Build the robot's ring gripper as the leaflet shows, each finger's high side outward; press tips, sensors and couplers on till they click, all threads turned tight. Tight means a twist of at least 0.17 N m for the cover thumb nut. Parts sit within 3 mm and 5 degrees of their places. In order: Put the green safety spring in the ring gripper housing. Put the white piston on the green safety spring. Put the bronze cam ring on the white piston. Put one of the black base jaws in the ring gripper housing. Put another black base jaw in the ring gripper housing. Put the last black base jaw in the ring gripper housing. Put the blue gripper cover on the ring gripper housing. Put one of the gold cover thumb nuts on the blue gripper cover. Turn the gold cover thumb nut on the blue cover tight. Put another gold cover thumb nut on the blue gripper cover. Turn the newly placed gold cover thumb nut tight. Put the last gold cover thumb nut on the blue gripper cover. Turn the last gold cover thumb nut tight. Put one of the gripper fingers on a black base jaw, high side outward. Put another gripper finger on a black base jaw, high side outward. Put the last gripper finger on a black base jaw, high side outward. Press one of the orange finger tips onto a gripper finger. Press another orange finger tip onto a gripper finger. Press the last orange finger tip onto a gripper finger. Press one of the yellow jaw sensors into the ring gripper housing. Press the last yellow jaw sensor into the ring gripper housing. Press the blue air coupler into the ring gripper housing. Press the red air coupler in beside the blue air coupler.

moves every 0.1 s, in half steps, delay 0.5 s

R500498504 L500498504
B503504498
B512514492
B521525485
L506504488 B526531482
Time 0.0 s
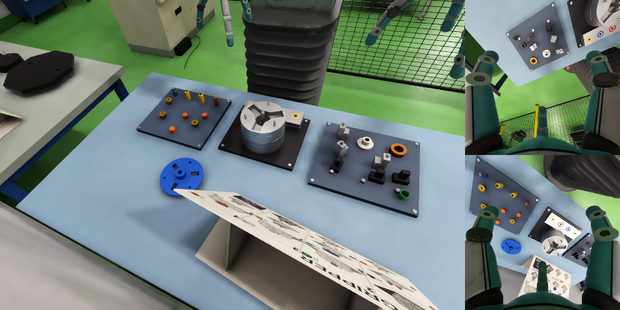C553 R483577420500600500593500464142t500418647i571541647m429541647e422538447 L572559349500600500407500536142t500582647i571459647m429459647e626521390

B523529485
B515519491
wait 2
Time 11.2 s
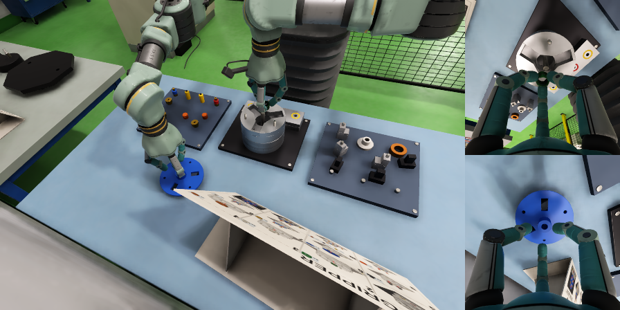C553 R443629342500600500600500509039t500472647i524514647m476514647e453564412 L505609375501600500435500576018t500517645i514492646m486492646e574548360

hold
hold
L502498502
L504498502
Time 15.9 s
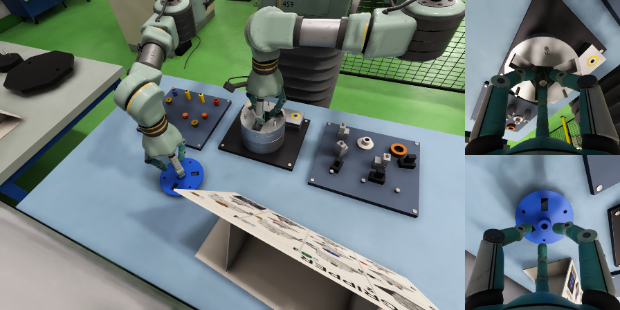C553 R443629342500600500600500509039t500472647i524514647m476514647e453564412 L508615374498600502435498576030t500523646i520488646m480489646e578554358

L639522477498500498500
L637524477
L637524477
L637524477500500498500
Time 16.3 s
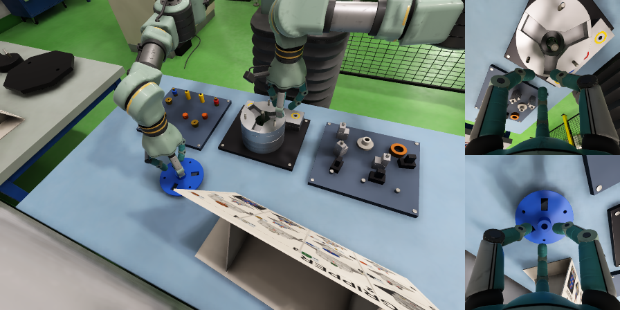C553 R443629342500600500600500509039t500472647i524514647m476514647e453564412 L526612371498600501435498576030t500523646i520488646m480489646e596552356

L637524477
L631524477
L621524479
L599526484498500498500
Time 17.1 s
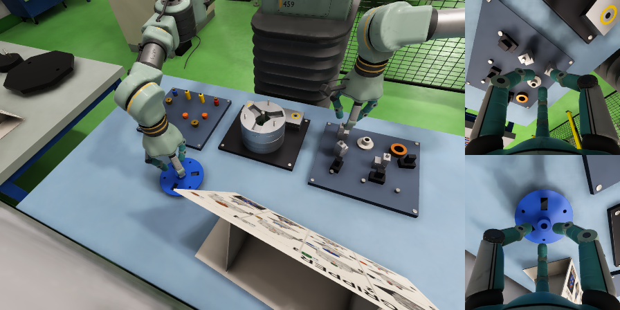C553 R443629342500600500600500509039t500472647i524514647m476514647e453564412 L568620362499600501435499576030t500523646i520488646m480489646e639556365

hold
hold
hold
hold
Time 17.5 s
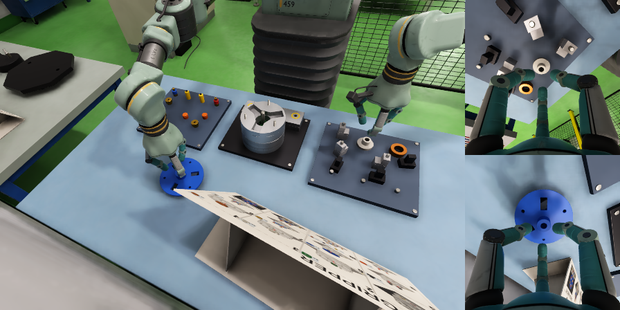C553 R443629342500600500600500509039t500472647i524514647m476514647e453564412 L578623361500600500435500576030t500523646i520488646m480489646e647557370

hold
L496496502
hold
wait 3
L500514504t500501500i501500500m499499500
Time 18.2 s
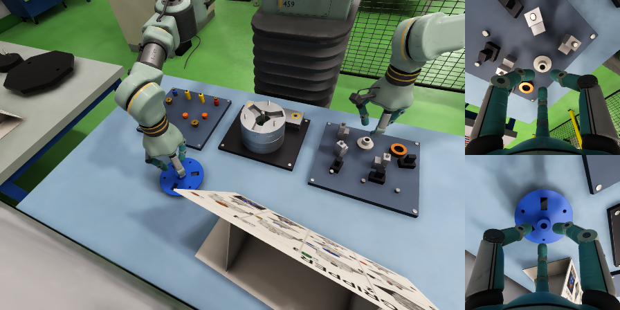C553 R443629342500600500600500509039t500472647i524514647m476514647e453564412 L578624361500600500435500576030t500523646i520488646m480489646e648557370

L500534504
L500556504
L498566504
L498562504500502500500
L500550504
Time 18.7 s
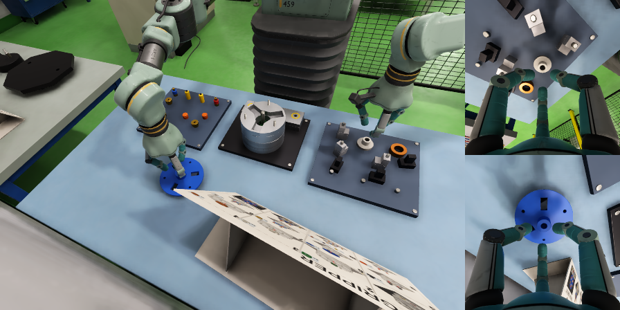C553 R443629342500600500600500509039t500472647i524514647m476514647e453564412 L578624361500600500435500576031t500523646i520488646m479488646e647557370

L500532504
hold
hold
hold
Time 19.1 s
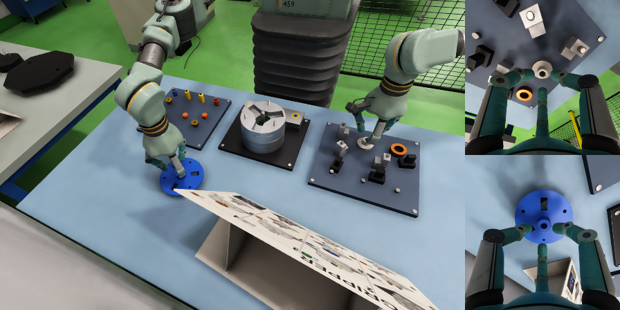C553 R443629342500600500600500509039t500472647i524514647m476514647e453564412 L578633361500600500435500576032t500524646i521488646m479488646e647562370

hold
Lt500497500i497502500m503502500
Lt500496500i496502500m504502500
Lm504502500
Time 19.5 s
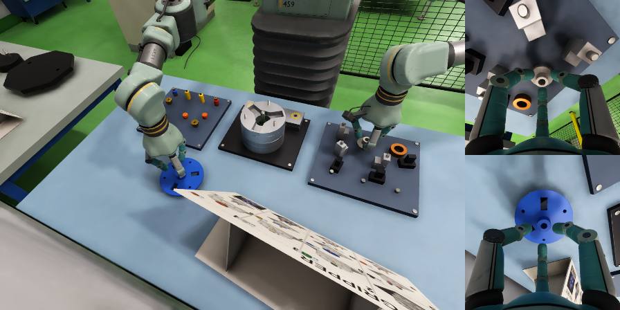C553 R443629342500600500600500509039t500472647i524514647m476514647e453564412 L578638361500600500435500576032t500524646i521488646m479488646e646564369

Lt500496500i496502500m504502500
Lt500501500i499500500m500501500
Lt500496499i494503498m506503498
Lt500491496i488507493m512507493
Lt500485493i481511489m519511489
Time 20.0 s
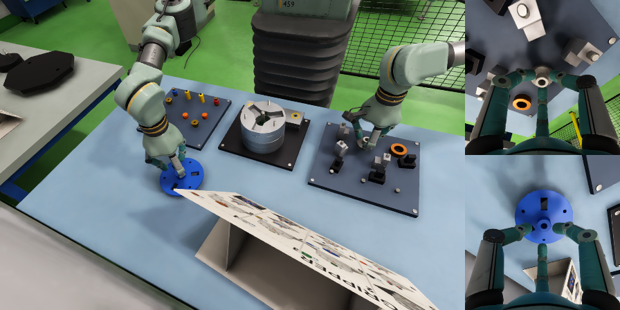C553 R443629342500600500600500509039t500472647i524514647m476514647e453564412 L578638361500600500435500576024t500520646i517490646m483490646e646564370

Lt500486493i482510489m518510489
hold
L498494502i484509490
L498482502
L498464502
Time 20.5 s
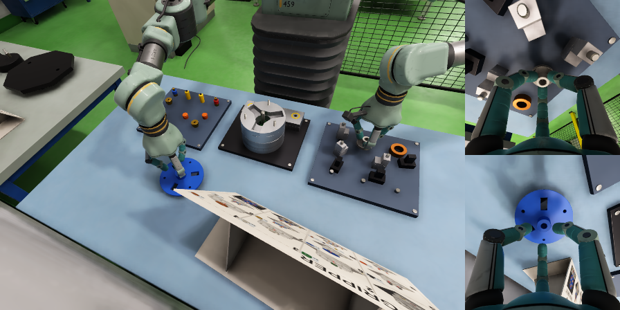C553 R443629342500600500600500509039t500472647i524514647m476514647e453564412 L578638361500600500435500576017t500517645i514492645m485492645e646564370

L492440504500498500500
L480422507
L448414514500494500500
L415414519500492500500
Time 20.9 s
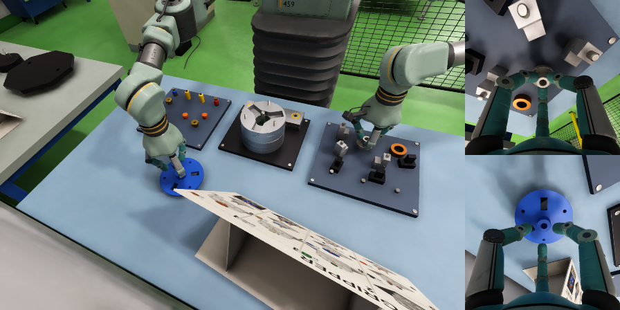C553 R443629342500600500600500509039t500472647i524514647m476514647e453564412 L578637361500600500435500576016t500517645i513492645m486492645e646564370

L385428526500488498500
L365442529500486498500
L355454532500484500500
L351460532500484500500
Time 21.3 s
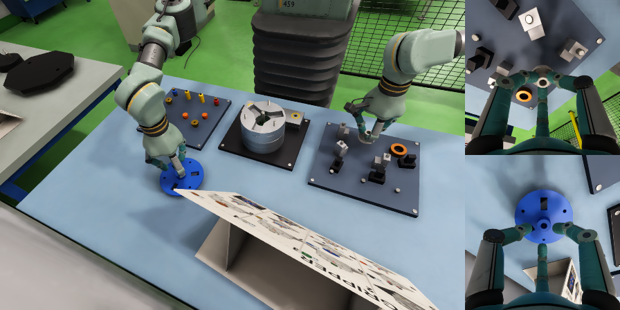C553 R443629342500600500600500509039t500472647i524514647m476514647e453564412 L575627361500600500434500575016t500517645i513492645m486492645e645559369

L351464534500484500500
L351466536500484500500
L351466536500484502500
L351466534500484502500
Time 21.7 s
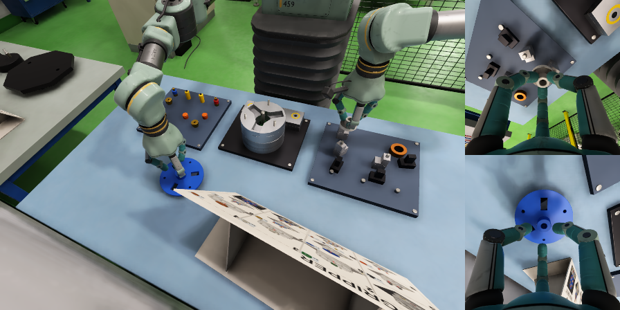C553 R443629342500600500600500509039t500472647i524514647m476514647e453564412 L557618365500600500429500571016t500517645i513492645m486492645e626555360

L355468532500484502500
L363472531500486502500
L385482526500488500500e381498521
L411494521498490500500e407506520
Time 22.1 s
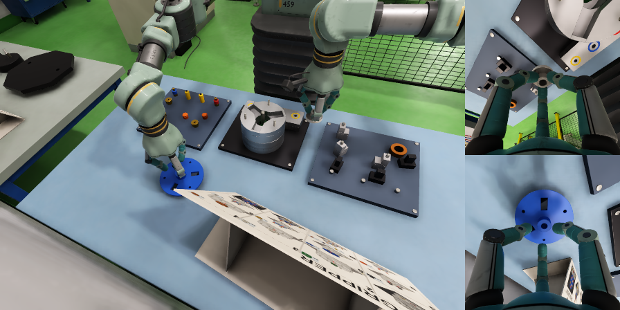C553 R443629342500600500600500509039t500472647i524514647m476514647e453564412 L531612370501600500423500564016t500517645i513492645m486492645e602552356

L444500514
hold
hold
L500498502500500502500
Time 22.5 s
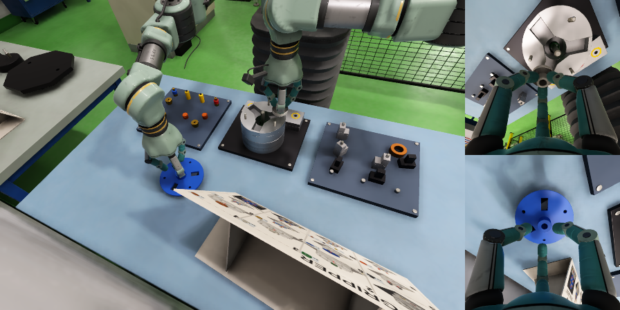C553 R443629342500600500600500509039t500472647i524514647m476514647e453564412 L510608374501600501418500558016t500517645i513492645m486492645e580550358

hold
hold
hold
hold
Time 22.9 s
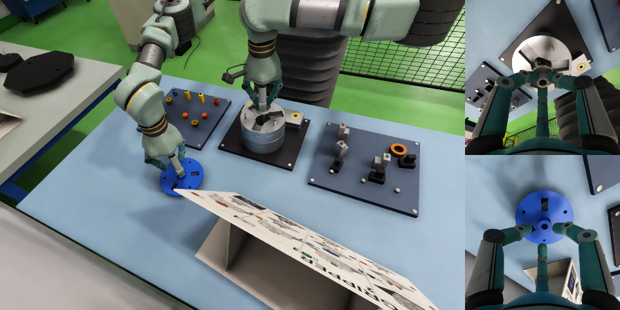C553 R443629342500600500600500509039t500472647i524514647m476514647e453564412 L505609375501600500417501556016t500517645i513492645m486492645e573551360

L504498502
hold
hold
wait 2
L502502502
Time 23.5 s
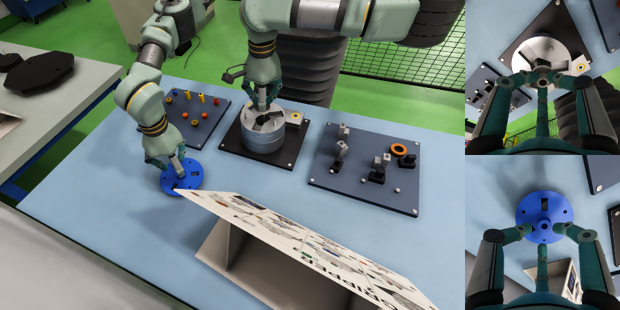C553 R443629342500600500600500509039t500472647i524514647m476514647e453564412 L505609375500600500417500556016t500517645i513492645m486492645e573551359

L502506500500502500500
L502510500500512500500
L502510500500522500500
L502510502500534500500
L502510502500542500500
L502510502500546500500i484508491m517510490
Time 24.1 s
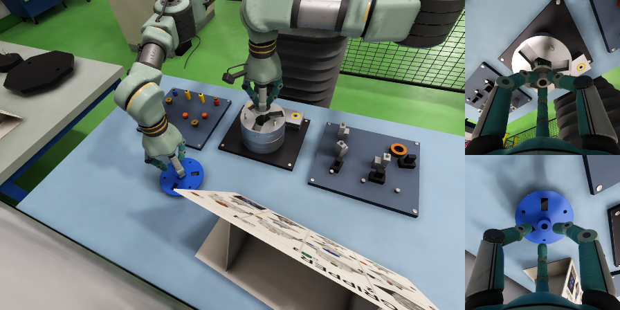C553 R443629342500600500600500509039t500472647i524514647m476514647e453564412 L505609375500600500417500556016t500517645i513492645m486492645e574551359

L502512502500546500500
L502518504500534500500
L502524502
L502530502
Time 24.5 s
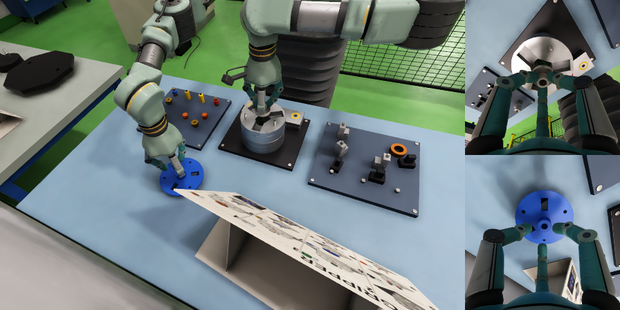C553 R443629342500600500600500509039t500472647i524514647m476514647e453564412 L505611375500600500426500568016t500517645i513492645m486492645e574552359

L502534502
L502534502
L502532502
L502522502
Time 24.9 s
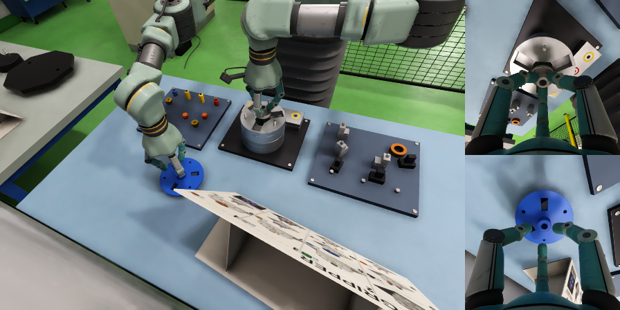C553 R443629342500600500600500509039t500472647i524514647m476514647e453564412 L505614375500600500441500581016t500516645i513492645m486492645e573552359

hold
hold
hold
hold
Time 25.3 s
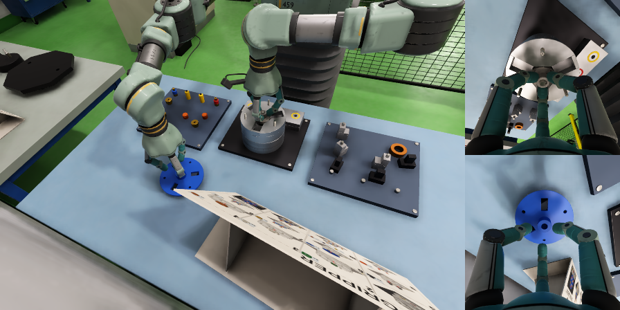C553 R443629342500600500600500509039t500472647i524514647m476514647e453564412 L505619375500600500442500582016t500516645i513492645m486492645e573555359

Lt500493497i492505496m509505496
Lt500501500i499500500m501500500
Lt500502500i501499500m499499500
Lt500503500i502499500m498499500
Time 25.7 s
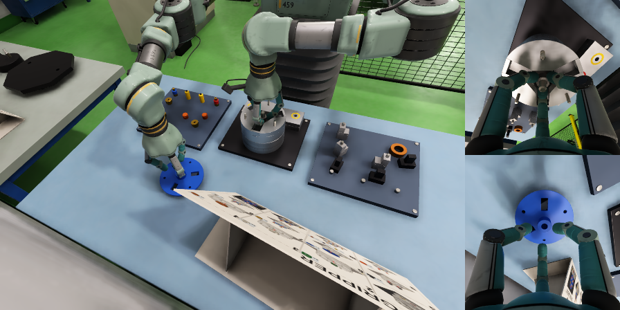C553 R443629342500600500600500509039t500472647i524514647m476514647e453564412 L505621375500600500442500582016t500516645i513492645m486492645e573557359

hold
hold
L502488502
L502468502t500501500i502499500m499499500
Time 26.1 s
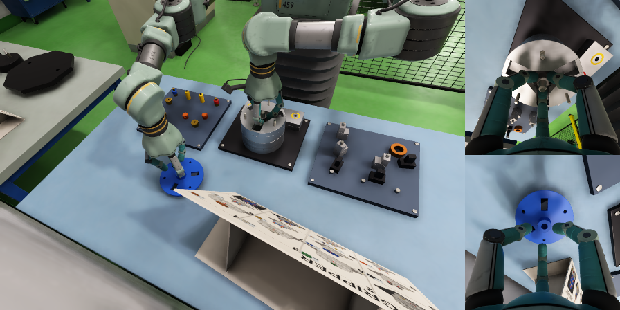C553 R443629342500600500600500509039t500472647i524514647m476514647e453564412 L505621375500600500442500582020t500518645i515491646m484491646e573557359

L516444499t500502501i503498501m498498501
L538424493t500502501i503498501m498498501
L573428485t500502501i503499501m498499501e574462487
L607452476
L635480471
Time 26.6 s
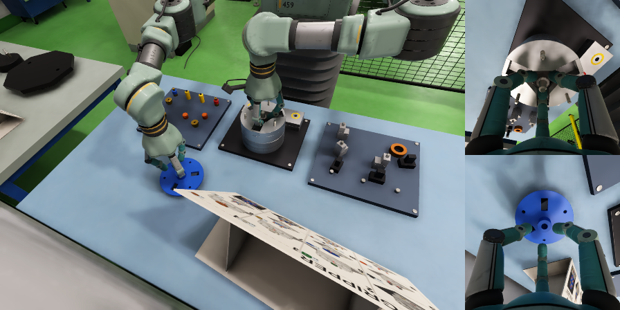C553 R443629342500600500600500509039t500472647i524514647m476514647e453564412 L505621375500600500442500582023t500520645i516490645m483491646e573556359

L649504466
L653516466
L653520466
L653522466
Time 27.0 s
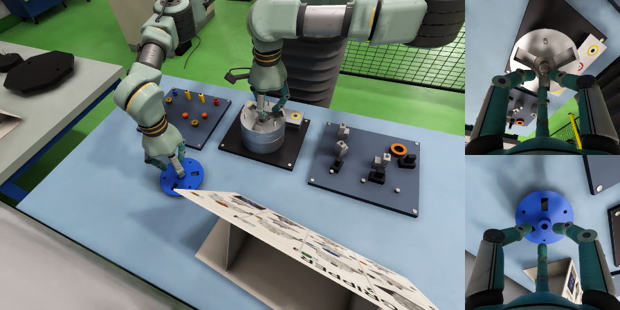C553 R443629342500600500600500509039t500472647i524514647m476514647e453564412 L511611373500600500442500582028t500522646i519489646m481489647e582549358

L653522466
L653522466
L651522466
L651522466
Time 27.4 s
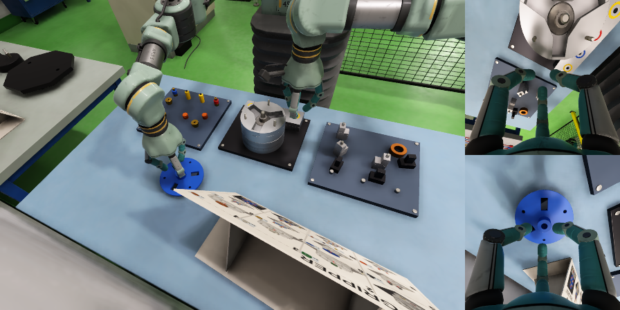C553 R443629342500600500600500509039t500472647i524514647m476514647e453564412 L536612367500600500442500582029t500523646i520489646m481489647e606550357

L651522466
L649522468
L645522468
L629524473
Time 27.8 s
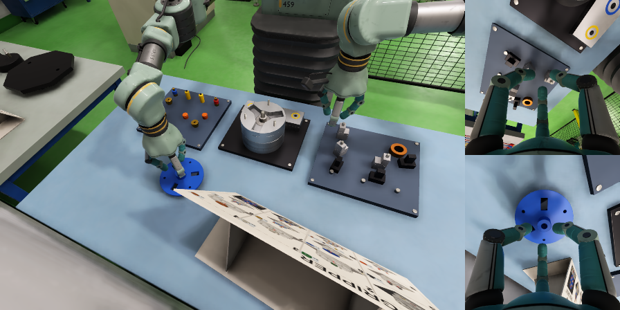C553 R443629342500600500600500509039t500472647i524514647m476514647e453564412 L560615361500600500442500582029t500523646i520489646m481489647e630552362

L605526478
L572522487
L540514494
L518506499
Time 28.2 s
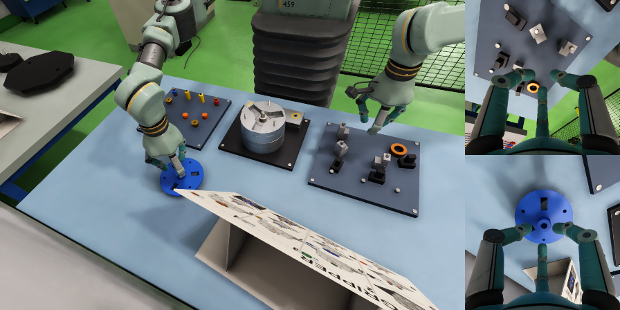C553 R443629342500600500600500509039t500472647i524514647m476514647e453564412 L580619356500600500442499582029t500523646i520489646m481489647e651555373

hold
hold
hold
hold
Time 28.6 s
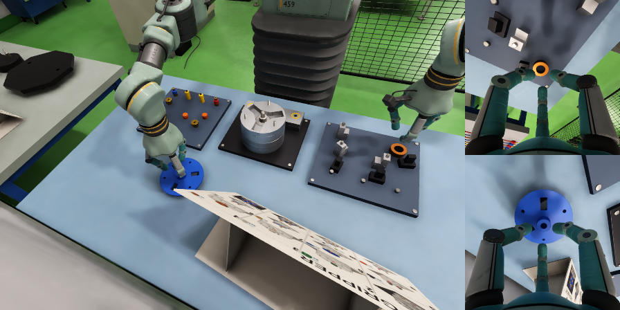C553 R443629342500600500600500509039t500472647i524514647m476514647e453564412 L596623353500600501442499582029t500523646i520489646m481489647e661557381

hold
L496496502
hold
hold
hold
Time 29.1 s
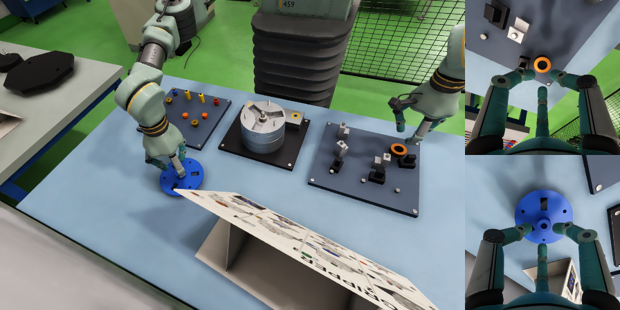C553 R443629342500600500600500509039t500472647i524514647m476514647e453564412 L598624353500600500442500582029t500523646i520489646m481489647e662557381

hold
L498498504500506500500t500509500i507496500m492495500
L498498504500516500500t500511500i509494500m490494500
L498500504500528500500i508495500
L498500502500536500500
L500500502500542500500
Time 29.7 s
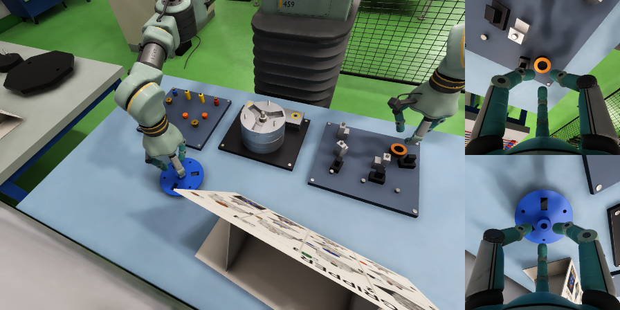C553 R443629342500600500600500509039t500472647i524514647m476514647e453564412 L597624352500600500442500582029t500523646i520489646m481489647e661557381

L500500502500546500500
L500502504500548500500
L500502504500548500500
L500502504498548500500
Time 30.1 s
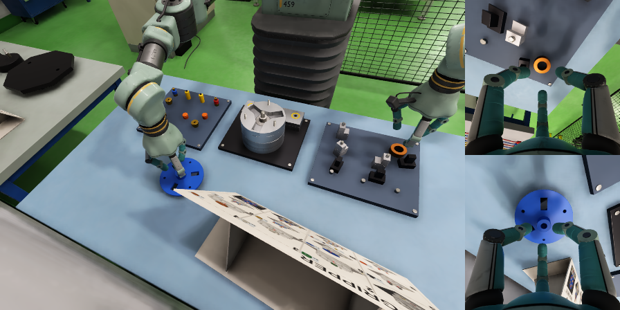C553 R443629342500600500600500509039t500472647i524514647m476514647e453564412 L597624353500600500452500588050t500533646i528483647m471483647e661557381

L500502502498548500500
L500510502498546500500
L498522502500544500500
L498548502500532500500
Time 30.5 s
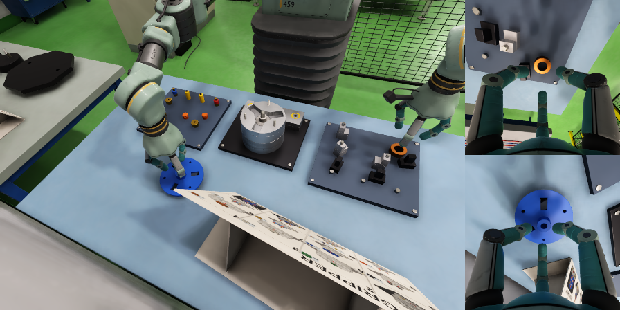C553 R443629342500600500600500509039t500472647i524514647m476514647e453564412 L597625353500600501475499597051t500533646i529483647m471483647e661557381

L498570504
L500572504
L500560504
L500538504
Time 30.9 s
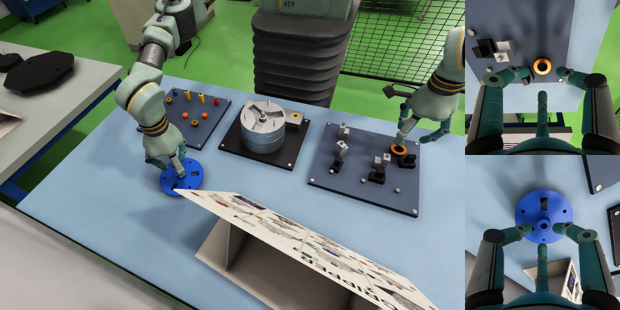C553 R443629342500600500600500509039t500472647i524514647m476514647e453564412 L597627352500600500502500600051t500533646i529483647m471483647e661557381

hold
hold
hold
hold
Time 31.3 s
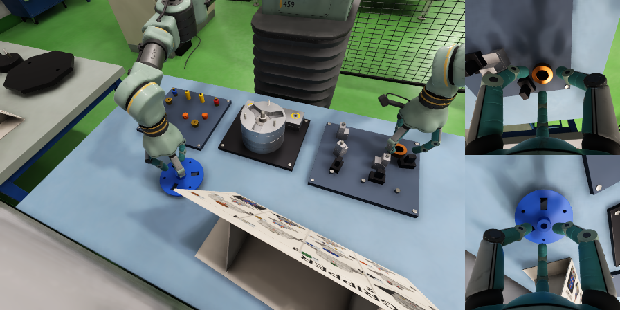C553 R443629342500600500600500509039t500472647i524514647m476514647e453564412 L597638352500600500508500600051t500533646i529483647m471483647e660561380

hold
Lt500496500i496503500m505503500
hold
Lt500496500i496503500m505503500
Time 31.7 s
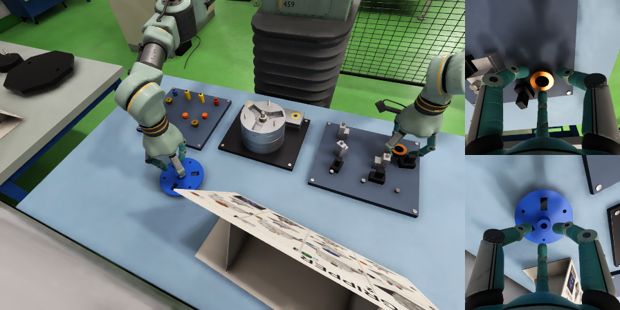C553 R443629342500600500600500509039t500472647i524514647m476514647e453564412 L597640353500600500508500600051t500533646i529483647m471483647e660562380

Lt500496500i496502500m504502500
Lt500496499i494503498m506503498
Lt500490497i487507495m514508494
Lt500488495i483510492m518510491
Lt500488495i483509492
hold
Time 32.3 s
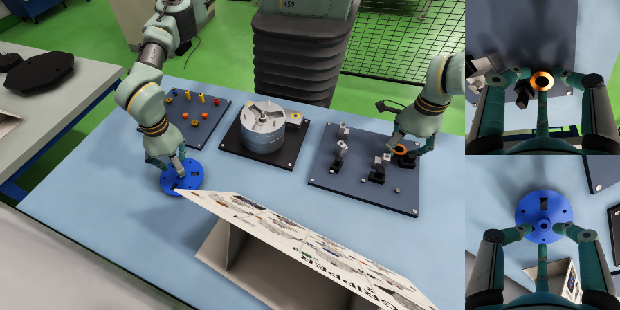C553 R443629342500600500600500509039t500472647i524514647m476514647e453564412 L597640353500600500508500600041t500528646i525486647m476486647e660562380

Lt500489496m515509493
L498488502m516509492
L498474502
L488458504500498500500
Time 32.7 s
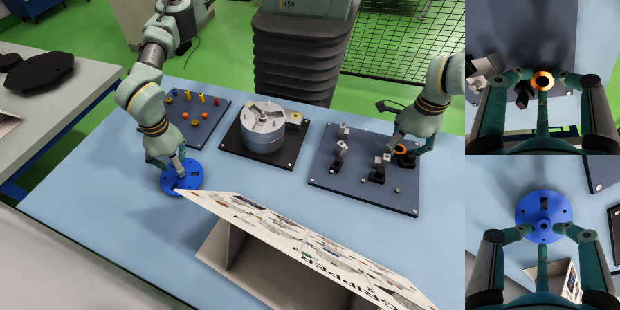C553 R443629342500600500600500509039t500472647i524514647m476514647e453564412 L597640353500600500508500600035t500526645i523488646m478487646e660562380

L470444509500494500500
L441440516500488500500
L407442526500480500500
L379446531500474500500
L363452535500470500500
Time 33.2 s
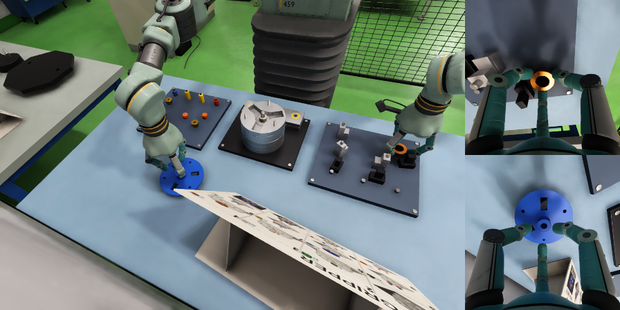C553 R443629342500600500600500509039t500472647i524514647m476514647e453564412 L597638353500600500508500600035t500526646i523488646m478488646e660561380

L357456539500470500500e375478427
L355458540500470500500e365480431
L355458540500470500500
L355456540500468500500
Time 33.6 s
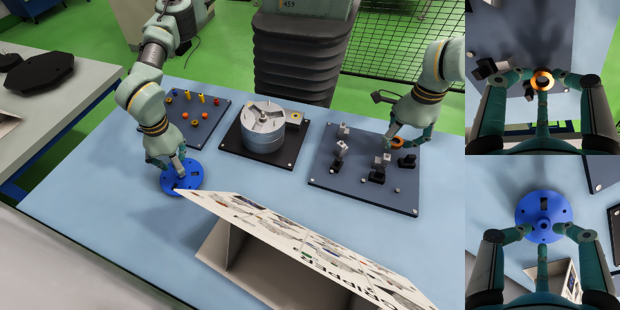C553 R443629342500600500600500509039t500472647i524514647m476514647e453564412 L586629355500600500499500600035t500526646i523488646m478488646e653558374

L355458542500468500500
L355458542500468500500
L353458540500468502500
L353458540500468502500
